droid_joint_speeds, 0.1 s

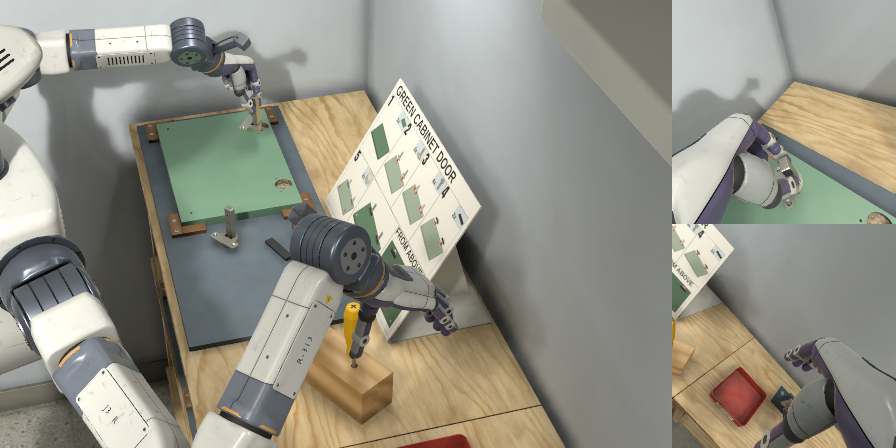R joints 9 83 28 115 84 -92 22, 435 -448 346, 0 0 -100, 100 0 0, 96, tips 15 -12 123, 21 106 124, 4 106 125, -13 107 122, -28 104 102. L joints 74 63 -77 85 56 -57 76, 674 428 152, 22 -27 -94, -77 -64 1, 5, tips 15 -32 124, 16 -60 125, 6 -45 63, -10 -42 56, -22 -42 51. Torso joints 700. Base. Camera -156 -1297 1328, 40 68 -61, 86 -51 0

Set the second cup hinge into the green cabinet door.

[0.00, -0.01, 0.01, 0.01, -0.01, -0.02, 0.00, 0.00, 0.000, 0.000, 0.000, 0.000, 0.000, 0.000, 0.000, 0.000, 0.000, 0.000, 0.000, 0.000, 0.000, 0.000, 0.000, 0.04, -0.52, -0.05, -0.96, -0.44, -0.33, 0.82, 1.00, 0.000, 0.000, 0.000, 0.000, 0.000, 0.000, 0.000, 0.000, 0.000, 0.000, 0.000, 0.000, 0.000, 0.000, 0.000, 0.000, 0.000, 0.000, 0.00]
